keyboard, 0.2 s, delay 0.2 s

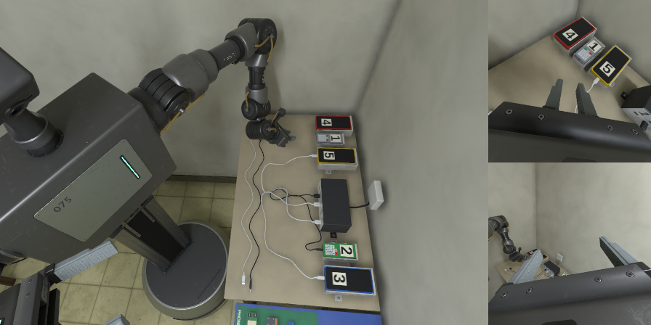R -189 358 51, 86 7 50, 49 -41 -77, 110. L 119 967 703, 61 71 36, 51 0 -86, 27. Base. Camera 1104, -6 86 51, 100 7 0

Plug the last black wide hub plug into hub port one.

L> a8 w3 q3
